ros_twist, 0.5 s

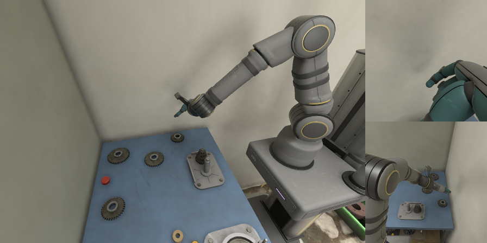R 422 -282 176, 53 -46 -71, -65 -76 0, 45, tips 13 0 103, 13 78 103, 5 36 63. Base. Camera 554 322 586, -18 -78 -60, -97 23 -1

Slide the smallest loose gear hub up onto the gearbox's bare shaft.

twist: {linear: {x: 0.001, y: -0.001, z: -0.216}, angular: {x: 0.10, y: 0.11, z: 0.00}}
gripper: {position: 0.031}
thumb: {thumb_x: 0.001, thumb_y: 0.012, thumb_z: -0.012}
index: {index_x: 0.000, index_y: -0.013, index_z: -0.011}
middle: {middle_x: 0.000, middle_y: 0.000, middle_z: -0.002}
cmd_vel: {linear: {x: 0.000, y: 0.000}, angular: {z: 0.000}}
